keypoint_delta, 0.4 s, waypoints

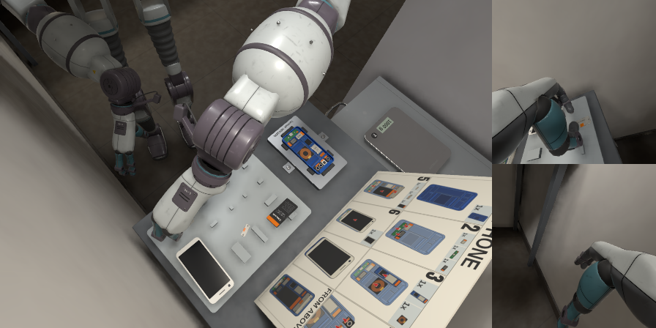R -323 908 402, 1 100 0, -22 0 -98, 119, tips 21 -14 152, 30 130 154, 6 130 154. L -98 601 125, -3 100 2, 59 0 81, 10, tips 24 -36 133, 26 -80 135, 9 -54 93. Base. Camera 1482, 5 93 38, 100 -5 0

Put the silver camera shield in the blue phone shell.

R500500500t500500500i500500500m500500500 L495540502487499503493499510t500500500i500500500m500499500 B500500500
